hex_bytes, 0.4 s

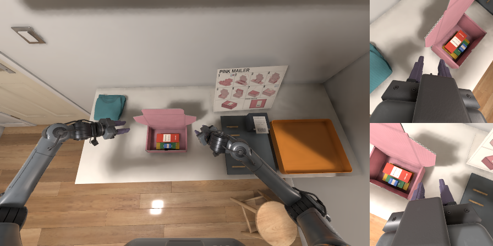R 86 739 245, -26 81 53, 84 -8 54, 40. L -325 734 263, 53 76 37, 56 1 -83, 39. Base. Head 0 69. Camera 932, 0 93 36, 100 0 0

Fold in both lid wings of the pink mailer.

9A189B788ADD69F3A59398D87117D3488792BC095C800800800800800
